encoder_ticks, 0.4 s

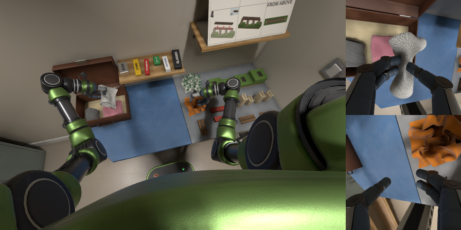R joints 29 5 90 70 -105 90, 489 -257 162, 13 48 -87, -22 -84 -50, 46, tips 0 -32 145, 12 31 147, -12 31 147. L joints 20 23 86 59 -109 84, 618 271 248, 23 -25 -94, -6 -97 24, 7, tips 0 12 142, 12 -11 144, -12 -13 145. Torso joints 756. Base. Camera 93 -14 939, 40 -10 -91, -24 -97 0
2381,2105,3075,2850,851,3069,46,0,-32,145,12,31,147,-12,31,147,2272,2310,3025,2719,813,3000,7,0,12,142,12,-11,144,-12,-13,145,756,0,0,2048

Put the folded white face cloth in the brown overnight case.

2381,2105,3072,2849,852,3067,47,0,-32,145,12,31,147,-12,31,147,2270,2310,3022,2718,815,2998,0,0,-7,132,12,5,137,-12,4,137,749,0,0,2048
